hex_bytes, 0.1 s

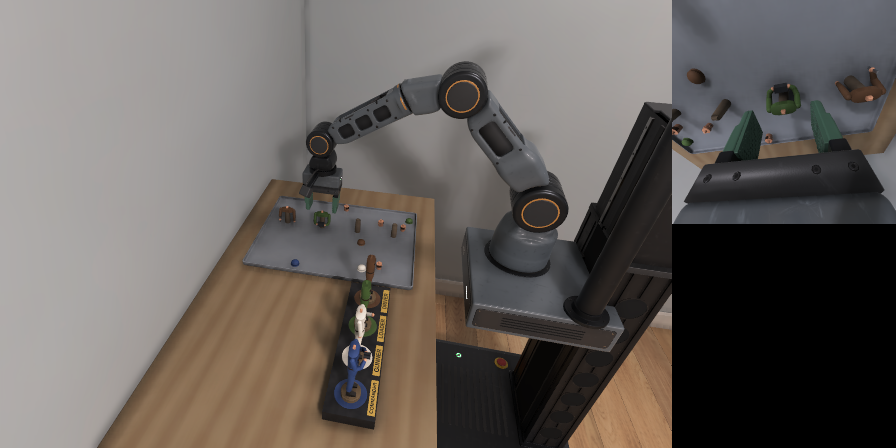R -19 605 938, 0 100 0, -98 0 20, 61. Base. Camera 683, 2 58 81, 100 -3 0

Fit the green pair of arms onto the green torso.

80180081B7FB7E47F2597800800800
